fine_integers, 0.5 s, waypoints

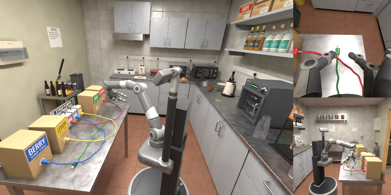R 690 -321 102, 7 -61 -79, -97 -24 10, 39, tips 0 -32 176, 30 124 157, 0 30 178, -30 125 157. Base. Camera -214 890 736, 37 -85 -37, -91 -41 4
69008,-32089,10223,20707,-15640,6200,3863,0,-3227,17618,3034,12449,15709,0,2966,17827,-3035,12453,15719,0,0,0

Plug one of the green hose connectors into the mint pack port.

69460,-31927,8737,20589,-15730,6314,3837,0,-3166,17578,3034,12423,15650,0,3025,17839,-3034,12452,15729,3,0,-1
